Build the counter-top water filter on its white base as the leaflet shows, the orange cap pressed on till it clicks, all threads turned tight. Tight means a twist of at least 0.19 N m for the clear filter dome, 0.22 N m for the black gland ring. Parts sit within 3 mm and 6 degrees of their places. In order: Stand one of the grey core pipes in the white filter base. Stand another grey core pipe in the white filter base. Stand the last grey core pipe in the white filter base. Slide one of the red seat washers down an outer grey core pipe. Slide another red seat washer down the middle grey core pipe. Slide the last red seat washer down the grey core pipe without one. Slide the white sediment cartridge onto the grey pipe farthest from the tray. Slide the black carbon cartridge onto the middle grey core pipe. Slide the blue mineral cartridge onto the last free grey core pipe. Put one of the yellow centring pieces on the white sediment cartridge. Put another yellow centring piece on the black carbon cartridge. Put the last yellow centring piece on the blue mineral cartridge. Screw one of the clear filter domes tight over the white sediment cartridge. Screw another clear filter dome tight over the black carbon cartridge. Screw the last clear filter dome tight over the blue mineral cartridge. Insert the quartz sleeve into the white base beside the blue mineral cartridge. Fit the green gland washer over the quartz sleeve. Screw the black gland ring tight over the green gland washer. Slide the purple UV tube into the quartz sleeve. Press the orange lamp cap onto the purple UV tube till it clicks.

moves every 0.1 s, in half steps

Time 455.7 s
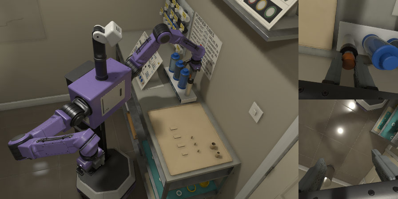C546 R454742379500600500558500581094e381726395 L591784592500600500472500596027e527684562

L500506500
L500508500
L500508500
L500508502
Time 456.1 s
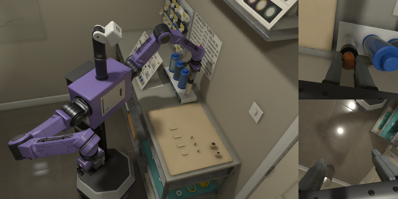C546 R454742379500600500558500581094e381726395 L591785592500600500472500596027e527684562

L500508502
L500510502
L500510500
L500510500
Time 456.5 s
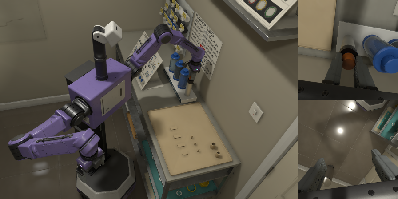C546 R454742379500600500558500581094e381726395 L591787592500600500472500596027e528685563

hold
hold
hold
L500504500
L500506500
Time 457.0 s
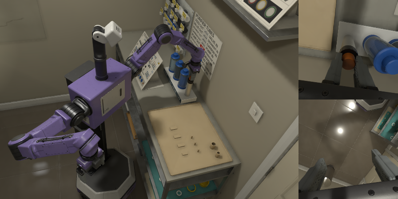C546 R454742379500600500558500581094e381726395 L591788592500600500472500596027e528685563

L500508500
L500510500
L500512500
L500514500
